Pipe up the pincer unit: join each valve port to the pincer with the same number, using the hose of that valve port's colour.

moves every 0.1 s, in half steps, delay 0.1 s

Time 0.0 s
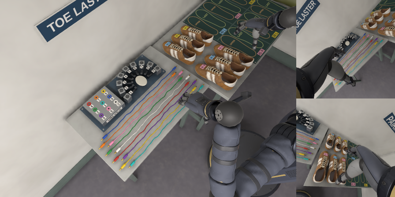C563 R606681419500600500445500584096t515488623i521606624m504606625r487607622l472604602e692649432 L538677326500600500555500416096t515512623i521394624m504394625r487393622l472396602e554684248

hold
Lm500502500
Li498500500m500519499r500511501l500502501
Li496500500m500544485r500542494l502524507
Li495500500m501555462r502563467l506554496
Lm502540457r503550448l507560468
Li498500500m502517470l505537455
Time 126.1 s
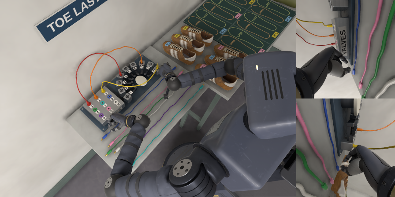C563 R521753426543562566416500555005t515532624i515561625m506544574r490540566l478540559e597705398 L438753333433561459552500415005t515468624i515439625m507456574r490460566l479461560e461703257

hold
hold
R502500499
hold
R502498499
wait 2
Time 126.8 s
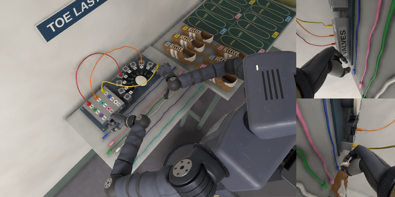C563 R521753426543562566416500555005t515532624i515561625m506544574r490540566l478540559e598705398 L438753333432561459552500414005t515468624i515439625m507456574r490460566l479461560e461703257

hold
R509520509500504500500 L492516488
R517538517500508500500 L485532476501500497500
R516536515 L483534477
R512522512500502500500 L486522484500500500500
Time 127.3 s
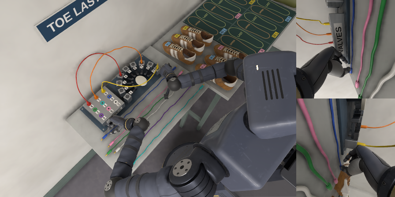C563 R524758428546562564418500558005t515532624i515561625m506544574r490540566l478540559e598706397 L436757330433562459552500414005t515468624i515439625m507456574r490460566l479461560e461703255

R509512509 L494512492
R505504506 L496504495
R504502503
L499500498
hold
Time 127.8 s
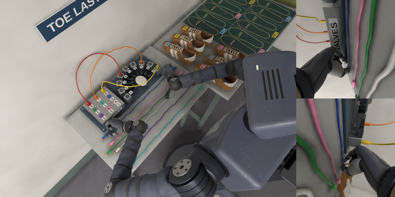C563 R525760429546562564419500558005t515532624i515561625m506544574r490540566l478540559e599707397 L435760328433562459552500414005t515468624i515439625m507456574r490460566l479461560e461703253

hold
R500502500t500504500i500497500 L500502500t500495500i500503500
R500504500t500505500i500496500 L500504500i501504500
Rt500505500i500496500 Lt500495500
Rt500505500i500495500 Lt500495500i500504500
Rt500505500i501494500 Lt500495500i500505500
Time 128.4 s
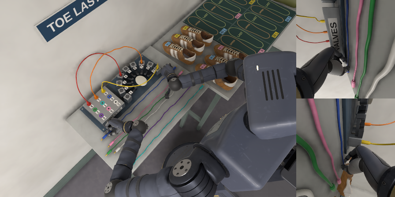C563 R525760430546562564419500558000t515537624i516559626m506544574r490540566l478540559e599707397 L434760328433562459552500414000t515463625i516441626m507456574r490460566l479461560e462703253

Rt500505500i501493500 Lt500495500i501505500
Rt500506500i501491499 Lt500493500i501507500
Rt500507500i501491498 Li501508499
Rt500507499i501491497 Lt500493499i501507499
Rt501507497i502489497r500500499 Lt501487496i502514496m500500499r500500499l500500499
